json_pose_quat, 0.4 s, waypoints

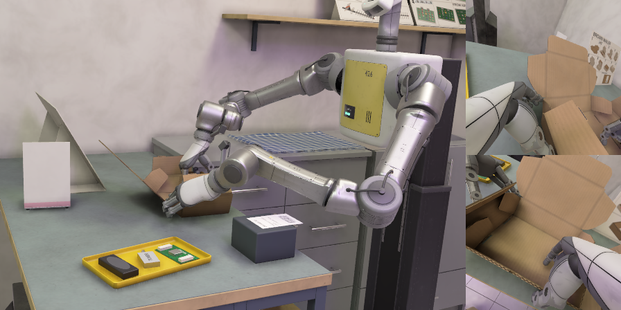R 583 -136 31, -34 14 -93, 94 5 -33, 37, tips 13 16 134, 15 90 135, 7 47 80, -11 44 71. L 686 57 56, -19 -78 -60, -97 7 22, 104, tips 9 10 133, 23 -113 134, 7 -112 135, -11 -113 131. Base. Camera 1140 1469 522, -37 -90 -22, -93 36 6
{"right": {"position": [0.583, -0.136, 0.031], "rotation": [0.172, -0.687, -0.702, 0.068], "gripper": 0.037, "thumb": [0.013, 0.016, 0.134], "index": [0.015, 0.090, 0.135], "middle": [0.007, 0.047, 0.080], "ring": [-0.011, 0.044, 0.071]}, "left": {"position": [0.686, 0.057, 0.056], "rotation": [0.390, 0.644, -0.619, 0.225], "gripper": 0.104, "thumb": [0.009, 0.010, 0.133], "index": [0.023, -0.113, 0.134], "middle": [0.007, -0.112, 0.135], "ring": [-0.011, -0.113, 0.131]}, "base": [0.000, 0.000, 0.000]}

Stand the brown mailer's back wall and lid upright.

{"right": {"position": [0.581, -0.136, 0.024], "rotation": [0.182, -0.685, -0.702, 0.078], "gripper": 0.041, "thumb": [0.013, 0.018, 0.134], "index": [0.016, 0.102, 0.135], "ring": [-0.011, 0.044, 0.072]}, "left": {"position": [0.650, 0.046, 0.062], "rotation": [0.384, 0.635, -0.629, 0.233], "thumb": [0.009, 0.011, 0.133], "index": [0.027, -0.112, 0.135]}, "base": [0.000, 0.000, -0.001]}
